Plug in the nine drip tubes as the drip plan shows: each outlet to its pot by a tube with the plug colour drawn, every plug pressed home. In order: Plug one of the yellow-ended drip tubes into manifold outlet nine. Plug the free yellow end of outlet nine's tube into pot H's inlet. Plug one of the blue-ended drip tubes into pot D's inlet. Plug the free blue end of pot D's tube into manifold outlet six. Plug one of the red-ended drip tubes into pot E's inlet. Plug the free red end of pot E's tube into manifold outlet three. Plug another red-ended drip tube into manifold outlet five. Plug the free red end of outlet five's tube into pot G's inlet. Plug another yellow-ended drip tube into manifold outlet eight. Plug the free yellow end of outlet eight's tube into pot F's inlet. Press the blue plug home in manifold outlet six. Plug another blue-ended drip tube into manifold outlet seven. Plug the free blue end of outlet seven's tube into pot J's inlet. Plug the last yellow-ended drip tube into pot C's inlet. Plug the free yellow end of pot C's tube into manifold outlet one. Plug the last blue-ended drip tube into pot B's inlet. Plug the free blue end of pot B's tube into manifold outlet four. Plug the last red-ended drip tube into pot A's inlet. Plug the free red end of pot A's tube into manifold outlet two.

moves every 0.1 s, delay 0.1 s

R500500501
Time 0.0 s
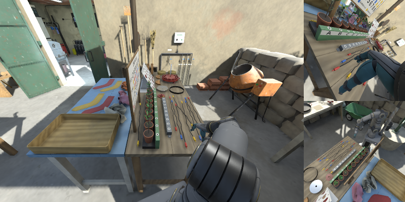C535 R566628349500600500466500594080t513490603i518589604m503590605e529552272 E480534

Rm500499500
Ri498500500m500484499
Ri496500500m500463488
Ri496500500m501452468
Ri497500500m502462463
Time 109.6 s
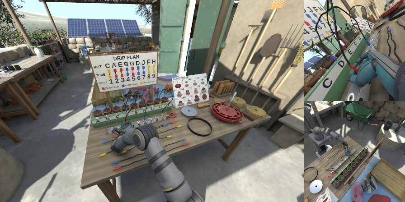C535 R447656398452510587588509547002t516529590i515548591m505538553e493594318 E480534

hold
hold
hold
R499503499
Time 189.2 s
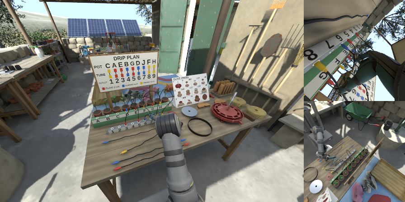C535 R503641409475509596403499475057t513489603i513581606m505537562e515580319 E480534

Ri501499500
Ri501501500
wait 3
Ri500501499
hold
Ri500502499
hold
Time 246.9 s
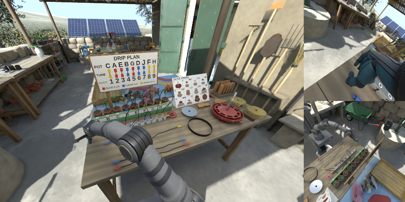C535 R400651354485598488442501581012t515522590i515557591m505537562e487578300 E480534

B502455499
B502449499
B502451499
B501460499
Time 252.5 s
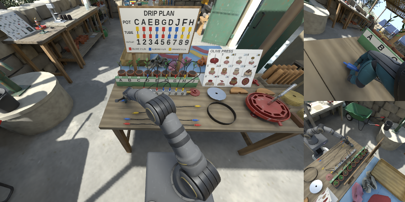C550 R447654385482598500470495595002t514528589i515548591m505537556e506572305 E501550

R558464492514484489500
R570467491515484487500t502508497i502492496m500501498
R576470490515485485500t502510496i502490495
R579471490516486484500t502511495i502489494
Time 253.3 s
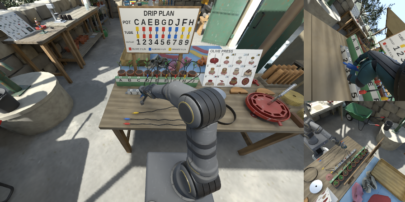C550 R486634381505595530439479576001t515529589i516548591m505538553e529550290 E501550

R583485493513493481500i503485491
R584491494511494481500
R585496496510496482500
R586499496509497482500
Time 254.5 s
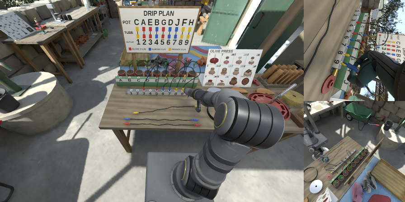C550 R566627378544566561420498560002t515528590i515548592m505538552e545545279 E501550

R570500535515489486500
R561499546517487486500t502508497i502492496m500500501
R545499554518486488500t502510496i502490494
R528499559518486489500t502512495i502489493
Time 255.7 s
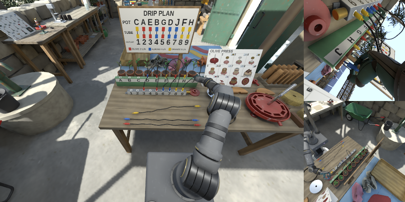C550 R588625425531518594405502531001t515529589i516547591m505538553e564578313 E501550

R489499518
Rt502513494i503487492
Rt501509497i501490495m500500499
Rt501506498i501493497
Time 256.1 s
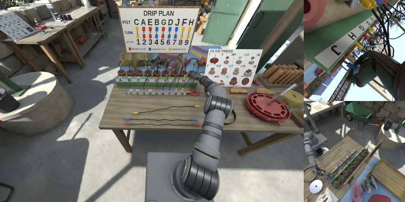C550 R585625432529512595404500529001t516529590i516547591m505538553e564585316 E501550

hold
Ri498492495
Rt501508496i500493496m500500501
hold
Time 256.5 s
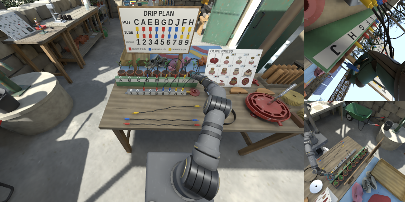C550 R584625432529512595404500529002t516528591i516547591m505538552e564585317 E501550

R499500500
hold
hold
hold
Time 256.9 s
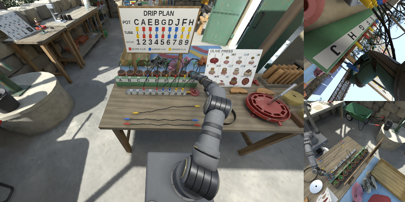C550 R584625432529512595404500529002t516528591i516547591m505538553e564585317 E501550

hold
R500500500496500501500
R500501501492500503500
R500502501488500504500
R500502501487500504500
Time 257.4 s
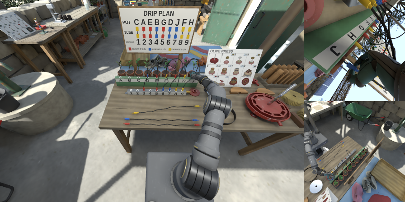C550 R584625433529515595404500529002t516528591i516547591m505538553e564585317 E501550

R501501500490500503500
hold
hold
R500500500
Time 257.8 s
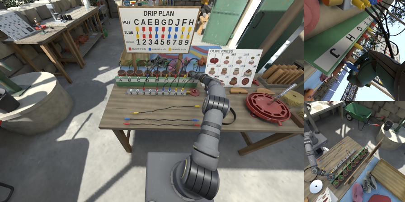C550 R584626433528527592404500529002t516528591i516547591m505538553e563585317 E501550

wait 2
R500500500
R500502499501500501500
R500504499
R500505499
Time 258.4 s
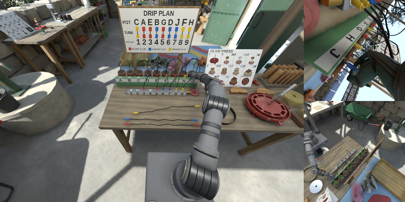C550 R584627433528527592404500529002t516528591i516547591m505538553e562585317 E501550

R500506500
R500506500
R500506500
R500505500
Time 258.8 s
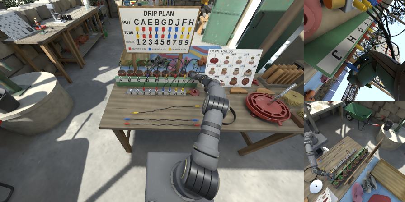C550 R584628433528527592404499529002t515528591i516547591m505538553e563586317 E501550

R500505500
Rt502510495i502492496
Rt502512494i502491495
Rt502513493i502489494
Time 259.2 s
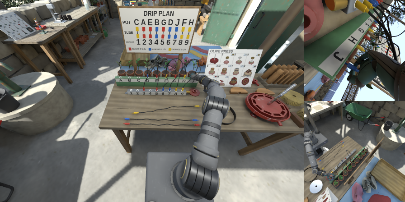C550 R584630433528527592404499529002t515528590i516547591m505538553e563587318 E501550

Rt502514492i501487493
Rt502516491i501486491
hold
R501502500
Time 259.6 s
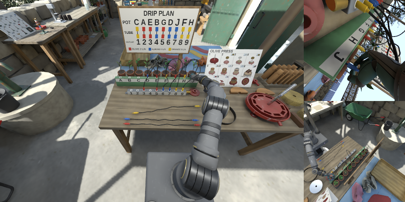C550 R584630433528527592404498529001t515529590i516547591m505538553e563587318 E501550

R501503500t503516491
R501505500
R501507500
R501510500
R501512500
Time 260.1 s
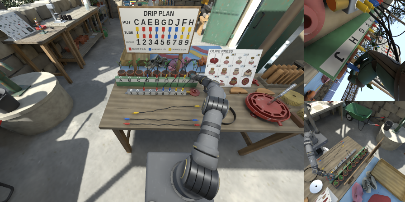C550 R584630433527526592404498529001t514529590i516547591m505538553e563587318 E501550

R501513500
R501515499
R501515499
hold
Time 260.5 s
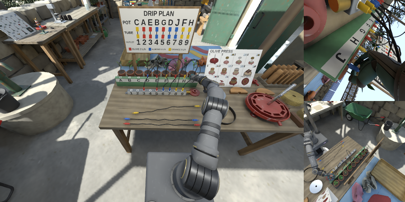C550 R584631433527526593404498529000t512530589i516547591m505538553e563588319 E501550

Rt506515492i503485490
hold
hold
hold
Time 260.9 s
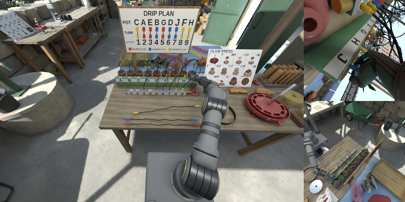C550 R584632433527526593404498529000t511530589i515547591m505538553e564589319 E501550

R501508499t504511495i502488493
R501507499t502504499i501496498
R501505499t500499500i499500500
R501503500t501498500i499501499
R501498500t501498499i500501499
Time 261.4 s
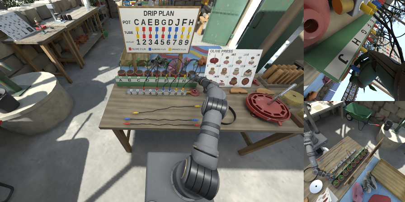C550 R584633433527527592404498529001t510529590i516548592m505538553e564589318 E501550

R501494500t501498499i500502499
R500493500t500497499i500503499
R500493499t500497500
Ri499502500
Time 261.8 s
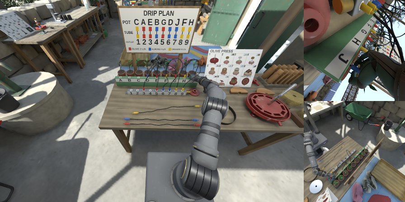C550 R584632433528527592404499529005t510526589i515550591m505538553e563589318 E501550

Rt502500501i499502500m500499504
Rt503501501m500498506
Rm500498506
Rt503500501m500500505
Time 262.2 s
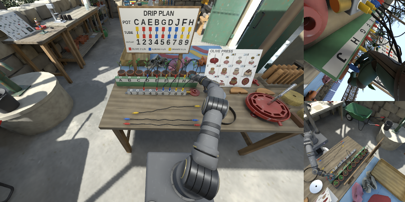C550 R584631433528527592404499529007t512525590i515553591m505537556e563588318 E501550

Rm500500504
Rm500500502
Rm500500502
Rm500501502
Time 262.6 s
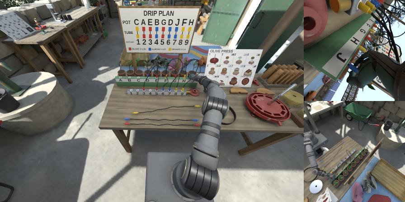C550 R584631433528527592404499529007t514525590i515553591m505536561e563588318 E501550

R500498500
R499495500
R499494500
R499495499
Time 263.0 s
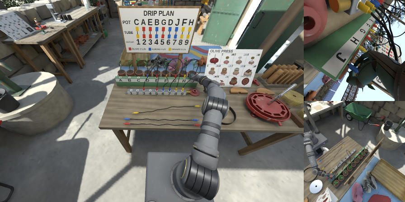C550 R584631433528527592404499529008t515525591i515553591m505537563e563587318 E501550

Rm500500499
hold
R500499500
hold
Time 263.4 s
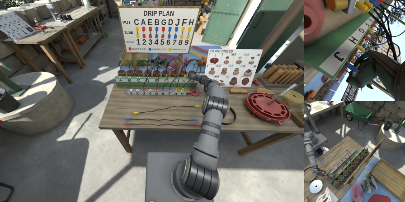C550 R584630432528527592404499529008t515525591i515553591m505537562e563586318 E501550

hold
Rt500505500i501496501m500500501
R500500500
Ri501495500
Rt500498500i500494500
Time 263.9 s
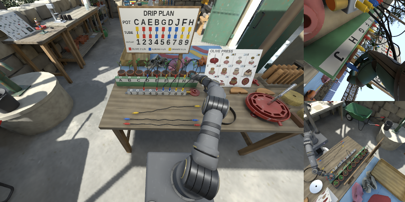C550 R584630433528527592404499529003t514528591i515550592m505537563e563587318 E501550

Rt500499499i500497499
Rt501507496i501491495m500500498
Rt502515492i503487491m500500497
Rt502518491i503485490
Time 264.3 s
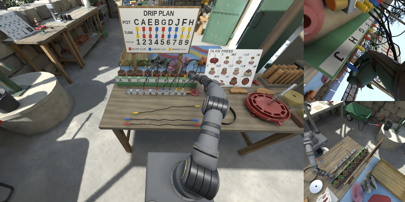C550 R584630433528527592404499529002t515527590i516547591m506537562e563587318 E501550

Rt502517491m500500497
Ri503486491
Rm500500497
hold
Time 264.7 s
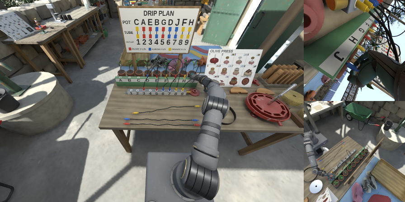C550 R584630433528527592404499529001t514529590i516546591m506537559e563587318 E501550

hold
Rt503519489i504483488m500500498
R500500499m500500498
R500502500i504482487m500500498
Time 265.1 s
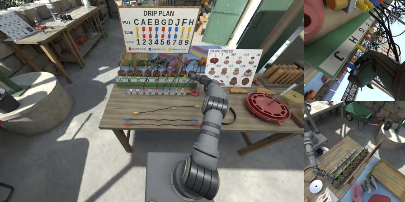C550 R584630433528527592404499529000t514529590i516546591m506538556e563587318 E501550

R499503499t503519488m500500498
R499505499m500500498
R500506499i504483488m500500498
R500508499m500500498
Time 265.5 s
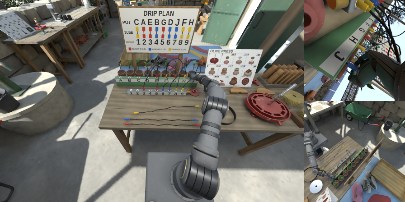C550 R584630433528526592404499529000t514530589i516545591m506538554e563587318 E501550

R500509498
R499511498t504519489i504483487
R499513498
R499513498
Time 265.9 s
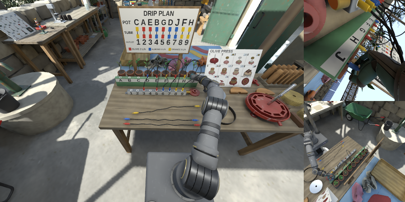C550 R584631433528526592404498529000t512532589i516543592m506539552e563588318 E501550

Rt506519489i504482484
hold
hold
R499510497t508520487i505482483
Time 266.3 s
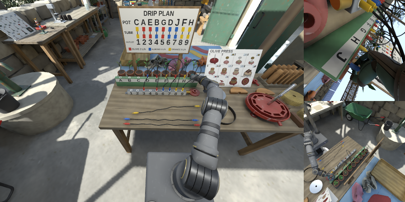C550 R584631434528526593404498529000t510534590i516541592m506539551e563589319 E501550

hold
hold
Rt505506498i501497497m500499503
Rt504503499i500500498m500498506
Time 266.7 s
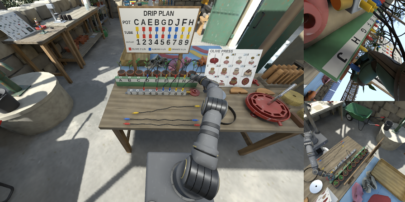C550 R584632434528526593404498529000t510535590i516540592m506539551e563589318 E501550

R499507496t505502499i500501498
R500505497t504498499i499505498m500498505
R499503498t504493499i499509498m500501506
R500501499t504492499i499510498m500500506
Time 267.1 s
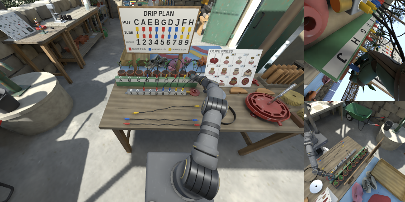C550 R584632433527527592404498529000t511531592i515546593m506536554e563589319 E501550

R500497499502500500500t504494499i499508499m500500505
R500493499504501499500t503496499m499500504
R500494499505501498500t501498498i500501500m499500505
R500495498505501497500t500500499m500500503
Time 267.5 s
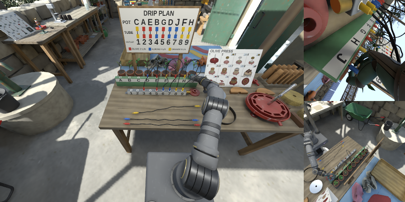C550 R584631433528525593404498529010t515523591i514555591m505537560e563588318 E501550

R500495498505500497500t499501500
R500496498505500498500
hold
R500498499
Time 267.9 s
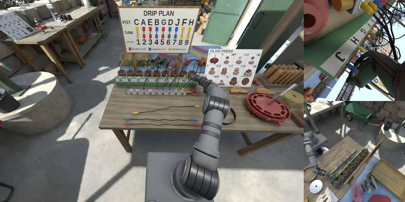C550 R584630432529519594404499530009t515524591i515555591m505537563e563586317 E501550

hold
R500499500
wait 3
Rt500504500i500495501
hold
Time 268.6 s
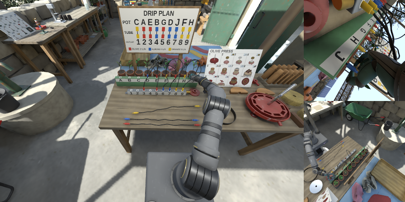C550 R584630432529518594404499530009t515524591i515555591m505537563e564586317 E501550

Ri501495500
Rt500498500i501494500
Ri501494500
Rt500502498i500496498m500500499
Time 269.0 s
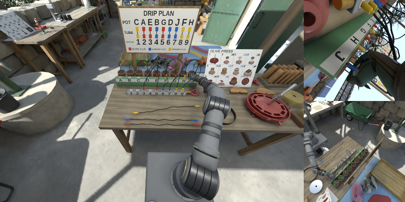C550 R584630432529518594404499530004t514527591i515550592m505537563e564586317 E501550

Rt501508496i501495496m500500497
Rt501512494i501493494
Ri502493495m500500497
Rt501511496i502491495m500500497
